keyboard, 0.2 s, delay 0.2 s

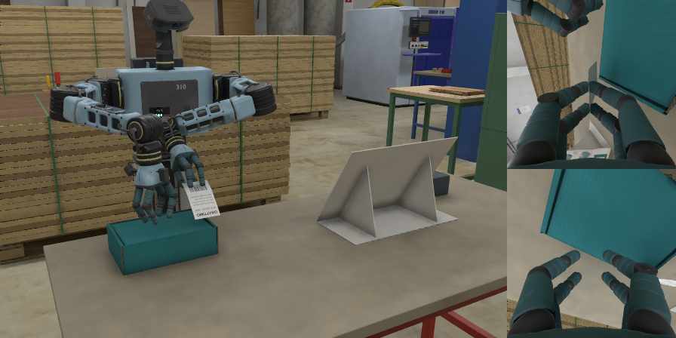R -243 449 1120, 9 99 -7, 55 1 84, 30, tips 19 -23 131, 19 23 131, -19 23 131, -19 -23 131. L -162 414 1258, 44 57 -70, -30 82 48, 0, tips 19 2 130, 19 -9 130, -19 -7 131, -19 4 130. Base. Camera 1388, 0 28 96, 100 0 0

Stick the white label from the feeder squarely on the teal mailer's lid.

B 7 -31 -1.2
